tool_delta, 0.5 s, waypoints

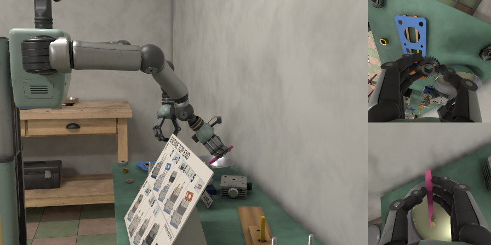R 167 403 1680, 70 71 11, -10 25 -96, 7, tips 0 -13 143, 23 12 146, 0 12 146, -23 11 146. L -72 378 1807, -2 96 -27, 90 13 41, 44, tips 0 28 145, 23 -24 146, 0 -33 147, -23 -25 145. Base. Camera 512, 0 17 99, 100 -1 0

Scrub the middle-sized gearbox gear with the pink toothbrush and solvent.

R545493441511484505493t500532480i500478489m500478489r500479489 L439459491513484462485t500484496i500503499m500518496r500507498 B500500500
